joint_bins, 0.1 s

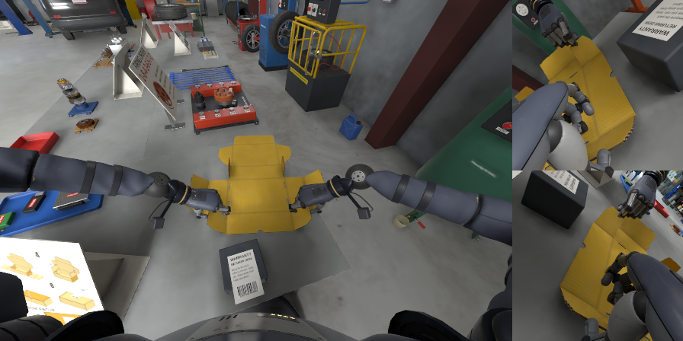R joints 61 62 -85 109 111 -47 -65, 410 -165 860, 1 14 -99, -4 99 13, 30, tips 16 16 107, 16 78 108, 6 43 75, -10 40 66, -21 39 59. L joints 103 50 -142 115 -30 17 94, 396 141 858, 2 -15 -99, -6 99 -15, 31, tips 16 -14 107, 16 -78 108, 6 -43 74, -9 -40 66, -21 -40 59. Torso joints 706. Base. Head 0 49. Camera 123 1 1415, 66 0 -75, 0 -100 0

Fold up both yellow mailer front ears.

128 123 129 127 128 130 131 66 128 127 129 128 125 128 128 128 128 128 128 128 128 128 128 122 126 137 124 130 132 125 68 128 129 128 129 131 128 128 128 128 128 128 128 128 128 128 128 128 128 128 128 128
